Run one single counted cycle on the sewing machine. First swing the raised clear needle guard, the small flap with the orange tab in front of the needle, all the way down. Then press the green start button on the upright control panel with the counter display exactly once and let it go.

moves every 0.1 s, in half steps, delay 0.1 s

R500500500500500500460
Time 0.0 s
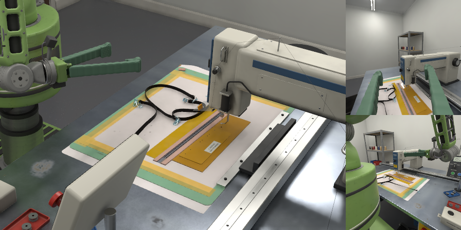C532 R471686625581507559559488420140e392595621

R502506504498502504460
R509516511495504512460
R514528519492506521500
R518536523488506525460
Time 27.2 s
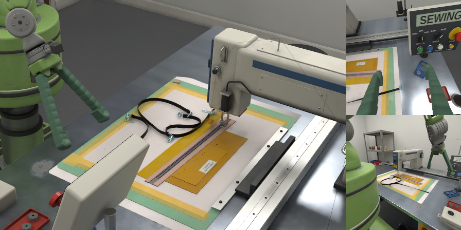C532 R449716568551580468448500415140e391569645

hold
hold
hold
hold
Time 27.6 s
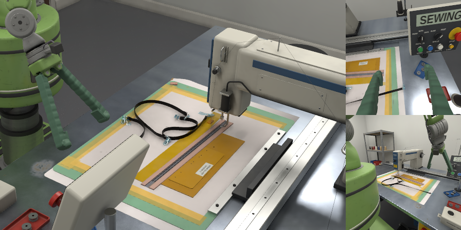C532 R449716568551580468448500415140e391569645

hold
hold
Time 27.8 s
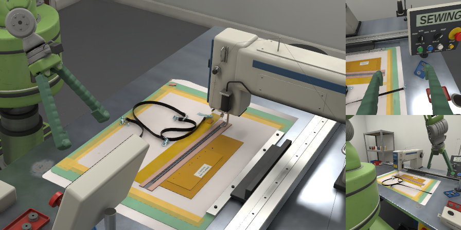C532 R449716568551580468448500415140e391569645

hold
hold
hold
hold
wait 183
done
